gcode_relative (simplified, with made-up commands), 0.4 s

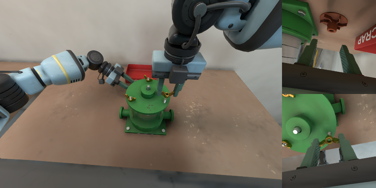R 407 -64 241, 0 0 -100, 0 -100 0, 39. L 582 84 85, -10 -78 -61, 99 -12 -1, 48. Base. Camera 192 5 482, 64 4 -77, 6 -100 0

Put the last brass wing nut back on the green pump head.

T1 G91 G1 X0.0 Y0.0 Z0.0 A0.0 B0.0 C0.0 S23.9
T2 G91 G1 X0.8 Y-0.5 Z-7.3 A-0.4 B0.0 C0.6 S47.9
